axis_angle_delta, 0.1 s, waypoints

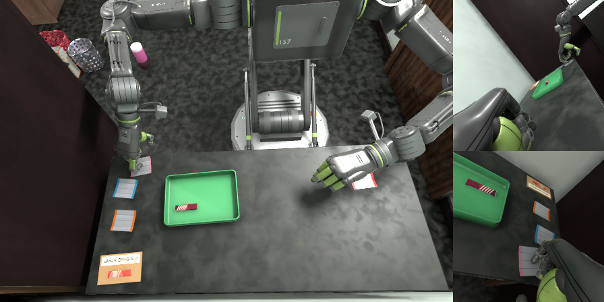R 396 -481 786, -12 6 -99, 93 -34 -13, 36, tips 15 11 112, 15 81 112, 6 44 74, -10 40 66, -21 39 59. L 501 5 818, 19 -57 -80, -25 76 -60, 0, tips 21 -44 80, 18 -48 125, 6 -43 74, -10 -40 67, -22 -39 60. Base. Camera 754 -172 1512, -45 -8 -89, 0 100 -9

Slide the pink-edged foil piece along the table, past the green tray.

right position: -0.1 6.2 -0.4; rotation: 0.00 1.00 0.05 0.4; gripper: 3.7; thumb: -0.1 0.0 0.0; index: 0.1 0.1 0.1; middle: 0.0 0.0 0.0; ring: 0.0 0.0 -0.1; little: 0.0 0.0 0.0
left position: 0.1 0.0 0.0; rotation: -0.08 0.64 -0.76 0.7; thumb: 0.0 -0.1 0.1; index: 0.0 0.1 -0.1; middle: 0.0 0.0 0.0; ring: 0.0 0.0 0.0; little: 0.0 0.0 0.0
base: 0.0 0.0 0.0
